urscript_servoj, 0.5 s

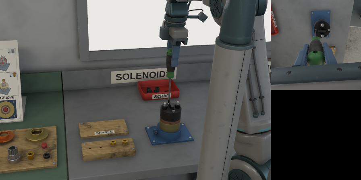R joints -37 15 -27 92 7 75 88, 514 126 277, 0 0 -100, -98 -19 0, 31. Torso joints 496. Base. Camera -545 326 730, 88 -7 -47, -6 -100 3
servoj([-0.6496, 0.2560, -0.4687, 1.6085, 0.1217, 1.3082, 1.5422])
rq_move(182)
set_torso([0.496])
set_base([0.000, 0.000, 0.0000])

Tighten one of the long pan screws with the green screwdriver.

servoj([-0.6732, 0.2573, -0.4989, 1.6163, 0.1295, 1.3014, 1.7727])
rq_move(204)
set_base([0.000, 0.000, 0.0004])
